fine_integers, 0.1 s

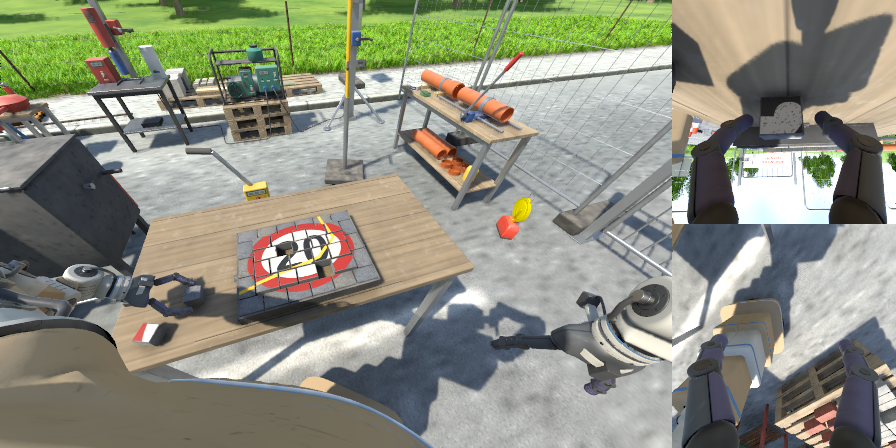R 307 -295 1007, 0 0 -100, -14 -99 0, 126, tips 0 -74 146, 0 74 147. L 224 558 830, 42 -56 -72, 80 60 0, 72, tips 0 44 146, 0 -44 147. Base. Camera 90 30 1486, 64 24 -73, 35 -94 0
30737,-29546,100679,-31330,2206,1,12610,0,-7447,14608,0,7379,14668,22397,55839,83008,10832,21579,-4435,7203,0,4441,14624,0,-4421,14655,0,0,0

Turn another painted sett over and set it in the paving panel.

30745,-29555,100676,-31320,2204,0,12610,0,-7436,14613,0,7360,14675,22195,55846,82918,10723,21468,-4439,7234,0,4512,14625,0,-4498,14649,-11,-23,3
